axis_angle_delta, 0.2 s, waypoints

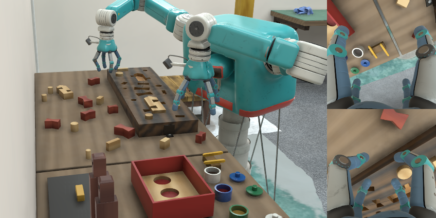R 349 -449 92, -1 0 -100, -99 12 1, 59, tips 0 -36 123, 37 0 123, 0 36 123, -37 0 123. L 418 282 183, 0 0 -100, 0 -100 0, 126, tips 0 73 123, 73 0 123, 0 -73 123, -73 0 123. Base. Camera 1116 1192 599, -51 -78 -36, -85 53 3

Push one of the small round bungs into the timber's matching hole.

right position: 4.5 0.7 0.1; rotation: 0.00 0.00 -1.00 9.5; gripper: 5.8; thumb: 0.0 0.1 0.0; index: -0.1 0.0 0.0; middle: 0.0 0.0 0.0; ring: 0.1 0.0 0.0
left position: 0.0 0.0 0.0; rotation: -0.01 0.98 -0.21 0.1
base: 0.0 0.0 0.0
